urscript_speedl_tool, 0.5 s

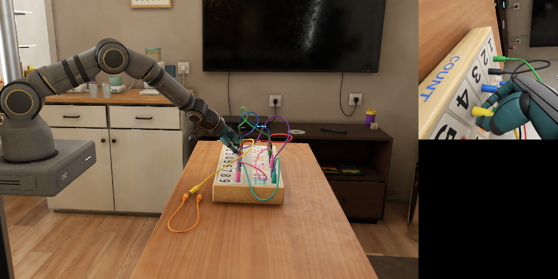R 101 390 1271, 56 79 -27, 44 0 90, 5, tips 10 27 104, 13 52 106, 6 38 53. Base. Camera 465, 0 26 97, 100 0 0

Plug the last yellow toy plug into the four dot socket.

speedl(in_tool([-0.021, 0.001, -0.072, 0.00, 0.32, 0.00]), a=5)
rq_move(204)
set_thumb([0.004, -0.012, 0.000])
set_index([0.000, 0.013, 0.000])
set_middle([0.000, -0.002, 0.016])
set_base([0.000, 0.000, 0.000])
